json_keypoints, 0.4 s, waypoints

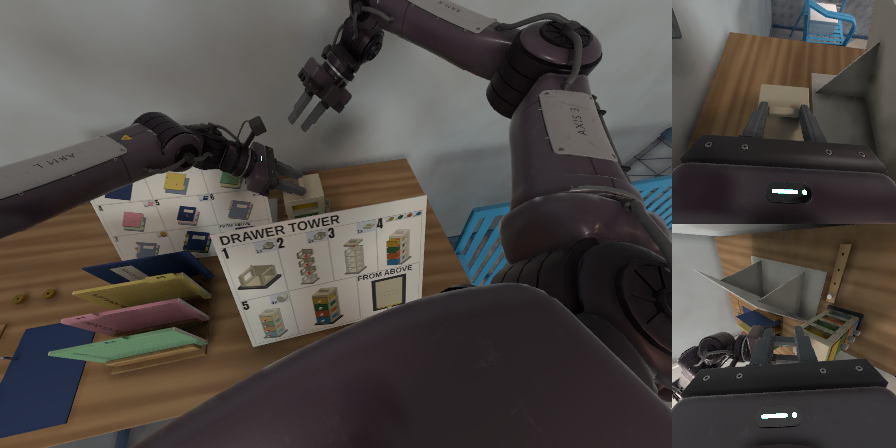R 623 -207 298, 8 70 -71, -9 -70 -71, 28. L 529 -152 209, -20 -74 -64, -97 26 0, 43. Base. Camera 119 -35 649, 49 -26 -83, -47 -88 0
{"right": {"points": [613.2, -291.5, 383.2, 624.8, -190.1, 315.5, 620.2, -224.0, 281.3]}, "left": {"points": [552.7, -62.9, 285.5, 498.3, -143.9, 208.9, 559.2, -160.2, 208.8]}, "base": [0.0, 0.0, 0.000]}

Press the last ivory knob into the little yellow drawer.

{"right": {"points": [648.2, -268.7, 380.9, 641.2, -167.6, 312.3, 665.7, -196.8, 283.5]}, "left": {"points": [552.5, -63.0, 281.4, 502.9, -144.7, 204.1, 554.3, -158.4, 203.9]}}
